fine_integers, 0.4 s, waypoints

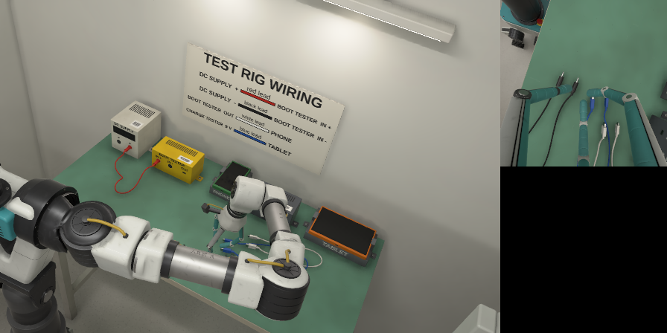R 407 -352 73, 7 21 -98, 97 -23 2, 26, tips 0 -31 200, 11 7 199, -12 7 200. Base. Camera -438 -610 1233, 71 18 -68, 37 -91 16
40715,-35222,7338,-23566,-18729,-2783,2582,0,-3133,19970,1112,699,19906,-1176,656,19963,0,0,0

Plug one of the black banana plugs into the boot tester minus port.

39498,-37885,6138,-22565,-19243,-3042,2564,0,-3152,19973,1109,690,19911,-1221,716,19934,-5,2,-3
